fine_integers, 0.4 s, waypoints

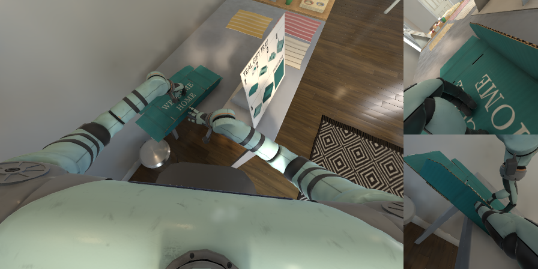R 369 39 834, 3 3 -100, 71 71 4, 29, tips 47 87 63, 22 121 81, 4 136 75. L 537 166 815, 0 0 -100, -89 46 0, 32, tips 12 -18 105, 18 -64 106, 4 -61 105. Base. Head 6 63. Camera 86 6 1400, 39 5 -92, 10 -100 -1
36897,3913,83427,11937,28900,568,2900,4671,8691,6258,2216,12065,8125,358,13638,7470,53735,16638,81523,-16393,26786,-23,3230,1234,-1803,10475,1759,-6438,10561,377,-6148,10539,0,0,0,992,10996

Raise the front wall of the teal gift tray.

36757,3684,84557,11908,29114,-86,1869,4680,8686,6260,2214,12134,8079,635,11526,9833,53708,16644,80582,-16421,26792,-20,3009,1635,-1961,10488,1759,-6067,10556,277,-6142,10534,0,2,2,991,10992
